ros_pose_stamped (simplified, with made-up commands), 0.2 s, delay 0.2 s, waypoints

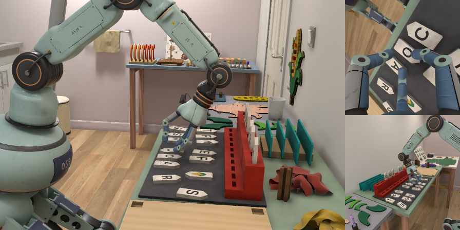R 395 -24 798, -51 -3 -86, 86 5 -51, 39, tips 0 -27 147, 24 14 146, -24 13 147. Base. Camera 527 -1133 1204, -12 95 -27, 99 13 2
pose: {position: {x: 0.3955, y: -0.0244, z: 0.7976}, orientation: {x: -0.664, y: -0.700, z: 0.191, w: 0.180}}
gripper: {position: 0.0389}
thumb: {thumb_x: 0.0000, thumb_y: -0.0275, thumb_z: 0.1469}
index: {index_x: 0.0237, index_y: 0.0139, index_z: 0.1461}
middle: {middle_x: -0.0240, middle_y: 0.0133, middle_z: 0.1467}
base: {forward: 0.0000, left: 0.0000, turn_left: 0.000}

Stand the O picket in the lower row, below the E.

pose: {position: {x: 0.3932, y: -0.0226, z: 0.7696}, orientation: {x: -0.664, y: -0.700, z: 0.190, w: 0.181}}
gripper: {position: 0.0393}
thumb: {thumb_x: 0.0000, thumb_y: -0.0272, thumb_z: 0.1466}
index: {index_x: 0.0238, index_y: 0.0134, index_z: 0.1466}
middle: {middle_x: -0.0233, middle_y: 0.0137, middle_z: 0.1467}
base: {forward: -0.0004, left: 0.0000, turn_left: 0.000}
